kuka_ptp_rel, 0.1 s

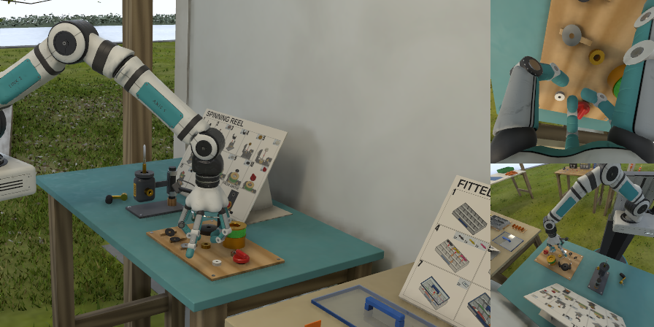R joints 59 45 84 3 51 -14, 392 -520 42, 4 2 -100, 69 -72 1, 27, tips 0 -22 133, 111 -36 131, 12 18 133, -12 18 133, -111 -36 131. Torso joints 675. Camera -685 -1595 655, 72 64 -26, 67 -74 4

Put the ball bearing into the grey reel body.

PTP_REL {A1 -0.08, A2 -0.31, A3 -0.62, A4 -0.05, A5 0.99, A6 -0.10}
GRIP(28.5)
SET_thumb({thumb_x 0.0, thumb_y -1.1, thumb_z 0.0})
SET_ring({ring_x -1.0, ring_y 1.0, ring_z -0.2})
